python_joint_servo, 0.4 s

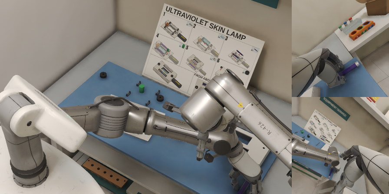R joints 73 64 -39 130 -109 102 -106, 488 -171 368, 0 0 -100, 100 0 0, 104, tips 9 -10 133, 25 112 135, 7 113 135, -11 113 131. L joints 69 -2 -69 52 82 -49 -30, 641 -240 32, 0 0 -100, -6 100 0, 25, tips 15 -31 134, 26 -72 135, 7 -72 135, -11 -44 71. Torso joints 816. Base. Camera -280 -513 1315, 58 42 -70, 60 -80 2
right.servo_j([1.276, 1.120, -0.687, 2.264, -1.899, 1.777, -1.859])
right.gripper.move(0.104)
right.move_thumb(0.009, -0.010, 0.133)
right.move_index(0.025, 0.112, 0.135)
right.move_middle(0.007, 0.113, 0.135)
right.move_ring(-0.011, 0.113, 0.131)
left.servo_j([1.213, -0.028, -1.207, 0.903, 1.435, -0.850, -0.521])
left.gripper.move(0.025)
left.move_thumb(0.015, -0.031, 0.134)
left.move_index(0.026, -0.072, 0.135)
left.move_middle(0.007, -0.072, 0.135)
left.move_ring(-0.011, -0.044, 0.071)
torso.move(0.816)
base.move(0.000, 0.000, 0.000)

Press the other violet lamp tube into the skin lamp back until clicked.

right.servo_j([1.275, 1.121, -0.686, 2.264, -1.900, 1.776, -1.859])
left.servo_j([1.226, -0.030, -1.237, 0.888, 1.470, -0.831, -0.529])
left.gripper.move(0.011)
left.move_thumb(0.017, -0.038, 0.134)
left.move_index(0.026, -0.065, 0.135)
left.move_middle(0.007, -0.065, 0.135)
left.move_ring(-0.011, -0.044, 0.070)
